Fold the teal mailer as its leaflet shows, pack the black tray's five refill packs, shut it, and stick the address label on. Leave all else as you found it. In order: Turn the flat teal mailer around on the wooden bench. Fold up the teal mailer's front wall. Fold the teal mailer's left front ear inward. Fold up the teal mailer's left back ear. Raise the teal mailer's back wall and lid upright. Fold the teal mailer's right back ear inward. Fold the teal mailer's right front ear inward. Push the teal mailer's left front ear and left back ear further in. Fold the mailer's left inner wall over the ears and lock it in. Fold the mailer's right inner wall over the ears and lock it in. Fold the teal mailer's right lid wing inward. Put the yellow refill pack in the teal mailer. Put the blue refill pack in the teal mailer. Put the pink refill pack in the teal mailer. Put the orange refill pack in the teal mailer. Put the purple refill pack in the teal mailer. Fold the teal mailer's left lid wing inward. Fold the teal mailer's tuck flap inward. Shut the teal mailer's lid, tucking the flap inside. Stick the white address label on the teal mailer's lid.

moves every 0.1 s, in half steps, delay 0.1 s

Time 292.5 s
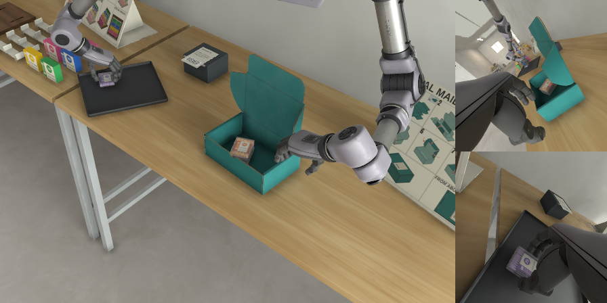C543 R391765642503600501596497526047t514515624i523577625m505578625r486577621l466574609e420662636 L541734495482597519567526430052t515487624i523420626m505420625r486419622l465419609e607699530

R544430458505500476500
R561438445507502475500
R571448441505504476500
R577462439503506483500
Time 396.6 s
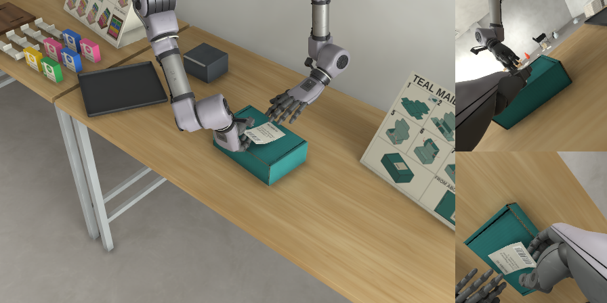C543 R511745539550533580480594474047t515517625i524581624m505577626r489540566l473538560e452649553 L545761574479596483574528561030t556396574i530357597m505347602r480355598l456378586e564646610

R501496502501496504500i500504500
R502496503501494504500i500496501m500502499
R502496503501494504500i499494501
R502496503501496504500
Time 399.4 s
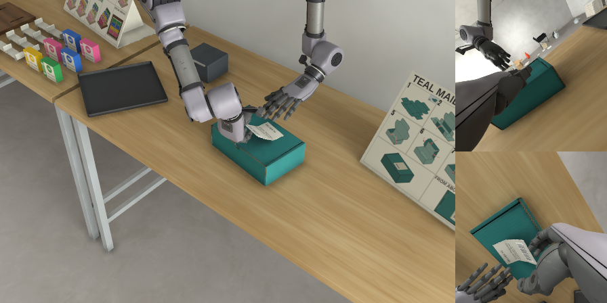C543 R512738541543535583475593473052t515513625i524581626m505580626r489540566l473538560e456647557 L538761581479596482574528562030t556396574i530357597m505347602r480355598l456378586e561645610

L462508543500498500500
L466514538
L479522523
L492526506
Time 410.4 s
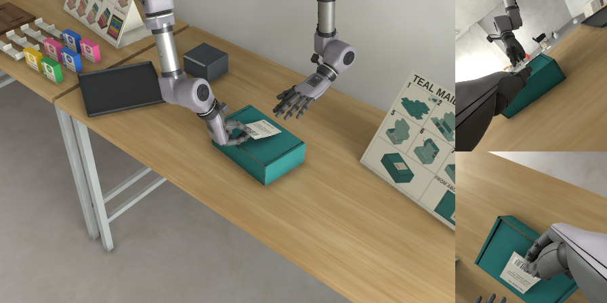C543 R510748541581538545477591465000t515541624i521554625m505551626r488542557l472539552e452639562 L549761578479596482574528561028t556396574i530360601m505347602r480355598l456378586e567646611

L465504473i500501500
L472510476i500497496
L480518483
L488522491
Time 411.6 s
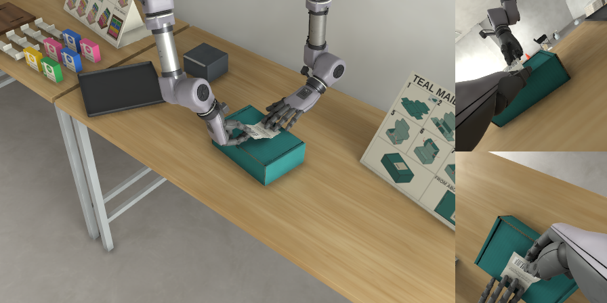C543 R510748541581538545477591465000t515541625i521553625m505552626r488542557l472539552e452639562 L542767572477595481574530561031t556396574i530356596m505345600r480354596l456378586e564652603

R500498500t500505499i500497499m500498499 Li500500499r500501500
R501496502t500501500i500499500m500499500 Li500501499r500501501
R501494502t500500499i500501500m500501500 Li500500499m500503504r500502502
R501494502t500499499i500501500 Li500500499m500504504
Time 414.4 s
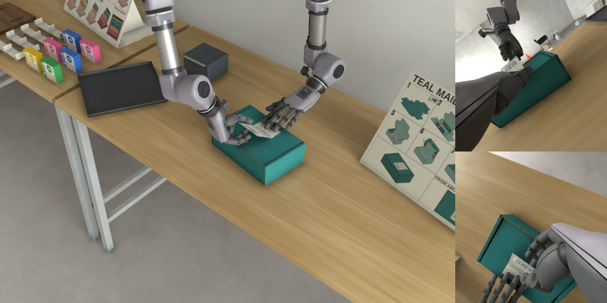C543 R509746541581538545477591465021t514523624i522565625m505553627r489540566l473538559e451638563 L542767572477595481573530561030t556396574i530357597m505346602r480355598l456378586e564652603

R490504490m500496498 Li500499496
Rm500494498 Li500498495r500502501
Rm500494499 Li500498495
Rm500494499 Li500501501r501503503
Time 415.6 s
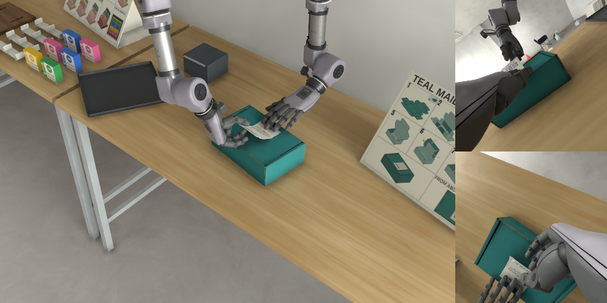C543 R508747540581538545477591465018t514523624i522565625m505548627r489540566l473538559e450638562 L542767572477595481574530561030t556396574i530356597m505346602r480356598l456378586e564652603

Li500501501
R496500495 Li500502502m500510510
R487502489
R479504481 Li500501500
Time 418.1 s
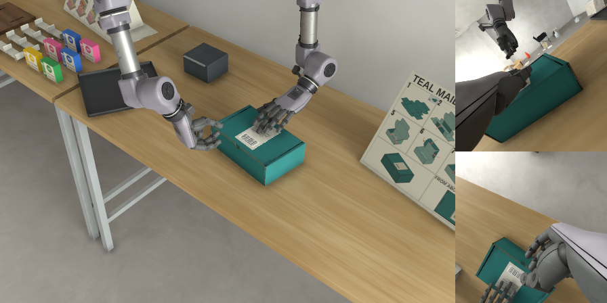C543 R489736524581538545477591465018t514523624i522565625m505548627r489540566l473538559e427630549 L534765566479596482574527562028t556396574i530357597m505349604r480355598l456378586e557649603

L500524500m500496495
L500522500
L500516500
Lm500501502
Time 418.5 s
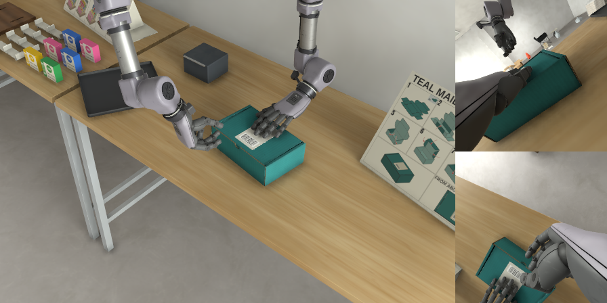C543 R489736524581538545477591465018t514523624i522565625m505548627r489540566l473538559e427630549 L534768566478596481573529562032t556396574i531355594m505344598r480353595l456378586e559653600

L499506498503500498500i500502503
Lm500503504
Li500503504m500504505r500503503
Lr500503504
L500504500i499504504m500505506r500504504
L500490500i499504504r501504505
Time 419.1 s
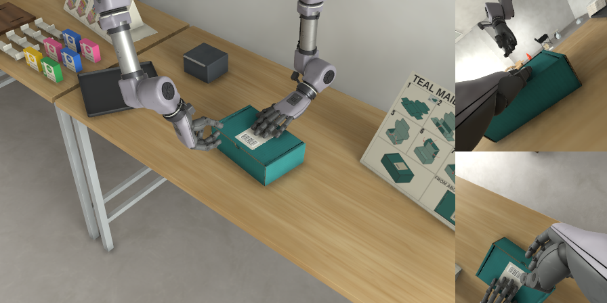C543 R489736524581538545477591465018t514523624i522565625m505548627r489540566l473538559e427630549 L534768566477595481573530561032t556396574i531355595m505344599r480354596l456378586e559653600

L499476498i499504504m500505506
L487474489i500502503m500504505
L472480478i500499499m500501500r500499499
L464494472i500498498m500498498r500498498
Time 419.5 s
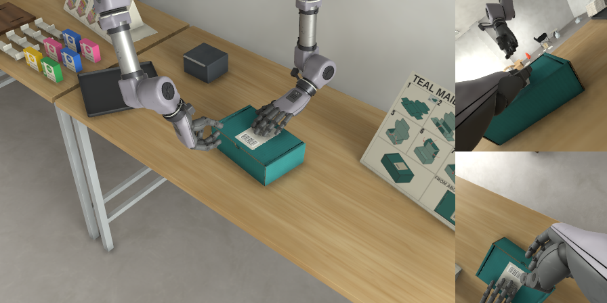C543 R489736524581538545477591465018t514523624i522565625m505548627r489540566l473538559e427630549 L531763563479596482574528562027t556396574i530359599m505350605r480357600l456378586e555649603

L467506472m500497497r500498498
L480518483m500498498
L494522495m500499499r500500499
L500522500r500499499
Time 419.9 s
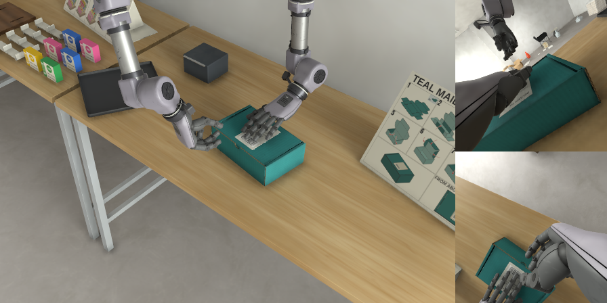C543 R489736524581538545477591465018t514523624i522565625m505548627r489540566l473538559e427630549 L527766559479596482574527562030t556396574i530357597m505347602r480355598l456378586e553651599

L500522500r500500499
L500516500m500501501
Lm500501501r500502502
Lm500502502
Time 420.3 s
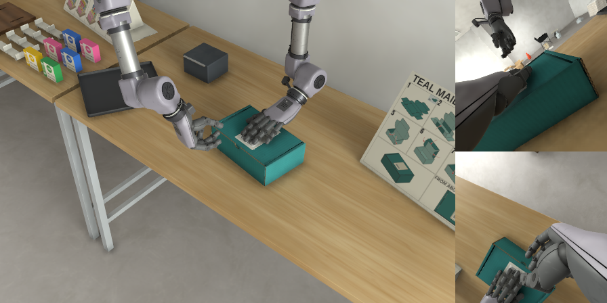C543 R489736524581538545477591465018t514523624i522565625m505548627r489540566l473538559e427630549 L527769559477595481573530562032t556396574i531355594m505344598r480353595l456378586e554654596

Li500503504m500503503
Li500504504m500503504r500503504
L500506500m500503503r500504504
Rt501507500i500499500m500511499 L500504500i499504504m500503503r500504505
Rt501503500i500503500m500517500 L500488500m500503503
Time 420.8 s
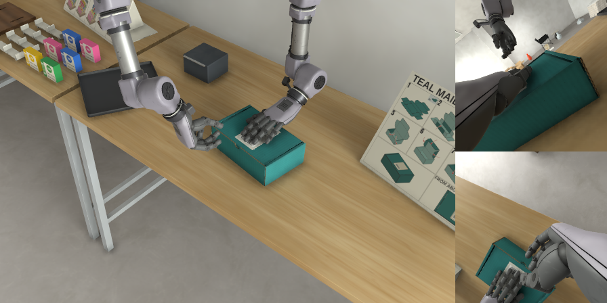C543 R489736524581538545477591465018t514523624i522565625m505548627r489540566l473538559e427630549 L527768559477595480573531561031t556396574i530356595m505344600r480354596l456378586e554654597

Rt501498500i501506500m500518499 L502470503i499504504m500504503
Rt501492500i501509500m500517499 L514460512503500498500i500501502m500502500r500501501
Rt500490500i501510500m500515499 L528456524500500500500i500498499m500497495r500499498
Rt500490500i501511500m500513500 L546458539495500504500i500498498m500497496r500498498
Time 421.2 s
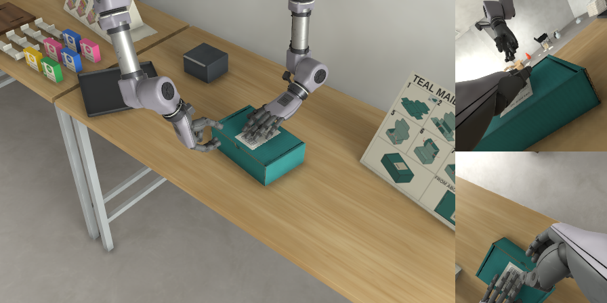C543 R489736524581538545477591465035t515521624i523572625m505571625r489540566l473538559e427630549 L529762561478596482573529562027t556396574i530359599m505349605r480357600l456378586e553647604

Rt500489500i501511500m500512500 L557464547495500506500m500498498
Rt500489500i501511500m500511500 L565466552495500506500
L563466553495500506500i500499499
L552472544495500506500r500500499
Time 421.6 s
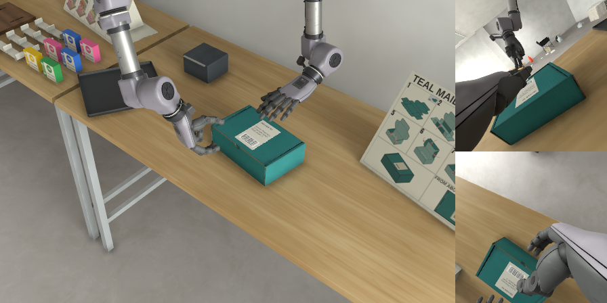C543 R489736524581538545477591465065t515507624i524587625m505587625r489540566l473538559e427630549 L543752573473594478572535560029t556396574i530357597m505347602r480355598l456378586e563641613

L539480533
L520490517498500501500
hold
hold
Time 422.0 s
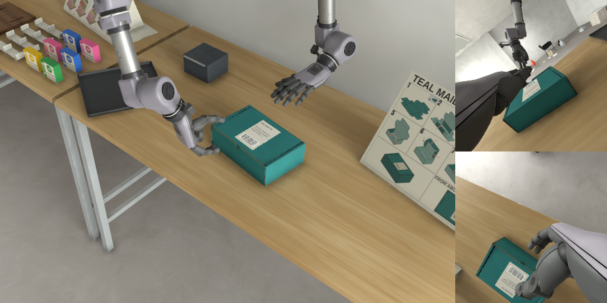C543 R489736524581538545477591465067t515506624i524588625m505588625r489540566l473538559e427630549 L548749578471593476571537560030t556396574i530357597m505347602r480355597l456378586e567639616

Lr500500501
hold
L500500500
hold
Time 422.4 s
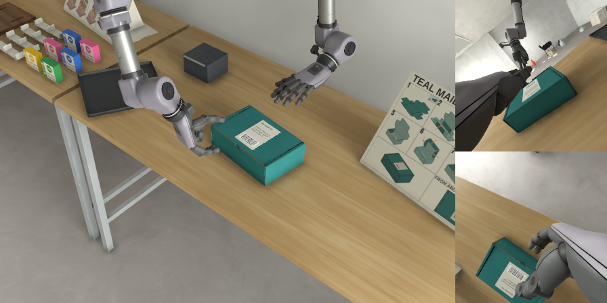C543 R489736524581538545477591465067t515506624i524588625m505588625r489540566l473538559e427630549 L548749577471593476571537560030t556396574i530357597m505347602r480355597l456378586e567639616

hold
Lr500500499
hold
hold
hold
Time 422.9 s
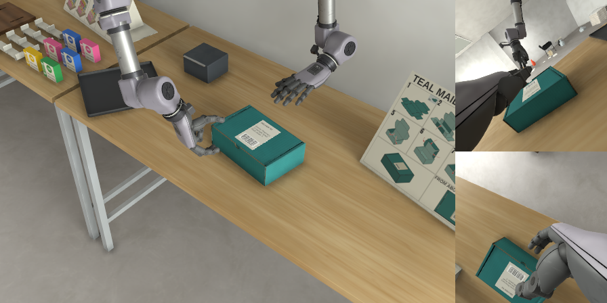C543 R489736524581538545477591465067t515506624i524588625m505588625r489540566l473538559e427630549 L548749577471593476571537560030t556396574i530357597m505347602r480355597l456378586e567639616

hold
Lr500500501
hold
hold
hold
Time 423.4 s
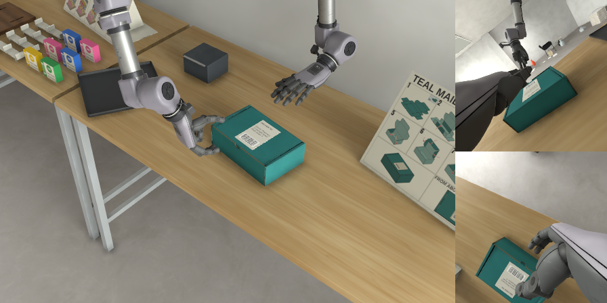C543 R489736524581538545477591465067t515506624i524588625m505588625r489540566l473538559e427630549 L548749577471593476571537560030t556396574i530357597m505347602r480355597l456378586e567639616

Lr500500499
hold
Lr500500499
done
